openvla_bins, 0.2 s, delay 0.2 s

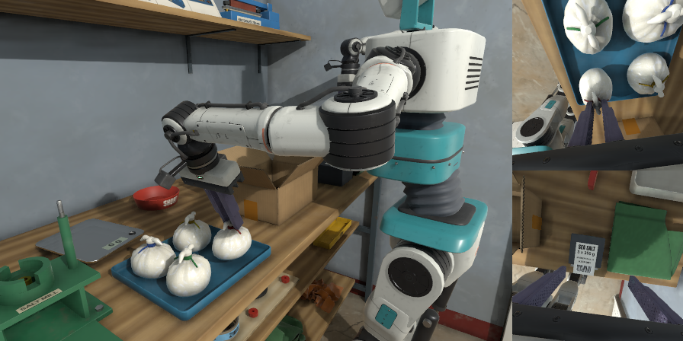R 352 -200 1215, 2 96 28, 56 -25 79, 128. L -52 113 702, 28 76 59, -81 -14 57, 17. Base. Camera 400, -3 -96 -28

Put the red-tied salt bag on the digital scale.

128 128 128 128 128 128 255 117 107 124 128 100 120 1 128 128 128
